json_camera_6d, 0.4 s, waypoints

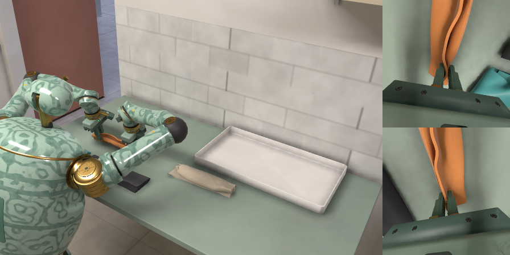R -232 97 1689, 8 76 65, 49 -59 64, 7. L -412 39 1775, 8 75 66, -49 61 -63, 12. Base. Camera 972, 2 -87 -50
{"right": {"position": [-0.232, 0.097, 1.689], "rotation": [-0.868, -0.269, 0.417, 0.490, -0.594, 0.638], "gripper": 0.007}, "left": {"position": [-0.412, 0.039, 1.775], "rotation": [0.869, 0.273, -0.413, -0.489, 0.606, -0.627], "gripper": 0.012}, "base": [0.000, 0.000, 0.000]}

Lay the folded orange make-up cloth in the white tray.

{"right": {"position": [-0.189, -0.014, 1.690], "rotation": [-0.826, -0.300, 0.477, 0.522, -0.726, 0.448], "gripper": 0.006}, "left": {"position": [-0.362, -0.079, 1.789], "rotation": [0.831, 0.303, -0.466, -0.516, 0.734, -0.442], "gripper": 0.008}, "base": [0.000, 0.000, 0.000]}
